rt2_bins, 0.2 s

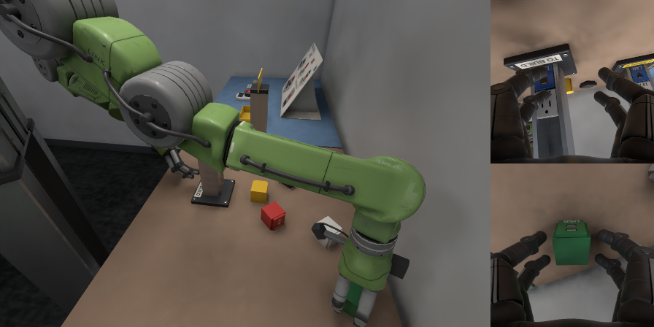R 404 -583 41, 5 -11 -99, 93 38 0, 64, tips 18 -40 146, 18 40 146, -18 40 146, -18 -40 146. L 301 -87 70, 55 -47 -69, 76 63 17, 64, tips 18 40 147, 18 -40 147, -18 -40 147, -18 40 147. Base. Camera 127 -647 492, 42 68 -60, 85 -52 -1

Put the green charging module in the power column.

0 128 128 128 128 128 128 126 128 128 128 128 128 128 128 128 128 128 128 128 128 128 128 128 128 128 124 128 128 128 128 128 128 128 128 128 128 128 128 128 128 128
